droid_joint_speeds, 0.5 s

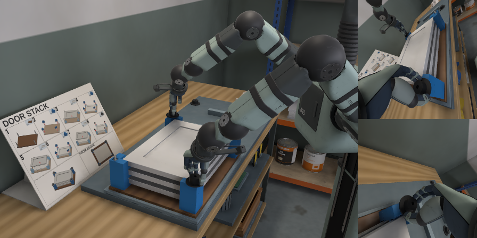R joints 133 -16 -15 97 20 -37 80, 519 -331 164, 1 0 -100, -1 -100 0, 36, tips 15 15 104, 21 64 105, 5 62 104, -8 36 47. L joints 138 21 8 107 -17 -25 -73, 480 139 156, -2 0 -100, -30 96 0, 37, tips 12 -14 104, 20 -63 105, 5 -64 106, -9 -35 54. Torso joints 704. Base. Camera 613 996 716, -8 -91 -41, -100 7 3

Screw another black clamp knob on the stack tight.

[0.34, 0.44, -0.10, 0.59, -0.66, 1.36, -1.91, 0.59, 0.000, 0.000, 0.000, -0.001, -0.003, -0.001, 0.000, 0.000, 0.002, 0.000, 0.000, 0.000, 0.21, -0.33, 0.38, 0.57, 1.13, 1.24, 2.16, 0.56, 0.000, 0.000, 0.000, 0.000, 0.000, 0.000, 0.002, 0.000, 0.000, 0.000, 0.000, 0.000, 0.001, 0.000, 0.000, 0.000]
